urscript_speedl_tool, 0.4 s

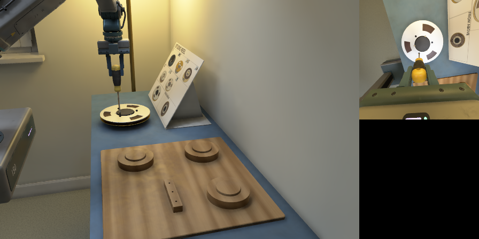R -237 300 1140, 1 100 0, 99 -1 15, 31. Base. Camera 1320, 0 40 92, 100 0 0

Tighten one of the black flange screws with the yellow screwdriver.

speedl(in_tool([0.000, 0.002, 0.000, -0.01, 0.01, 2.18]), a=5)
rq_move(205)
set_base([0.000, 0.000, 0.000])
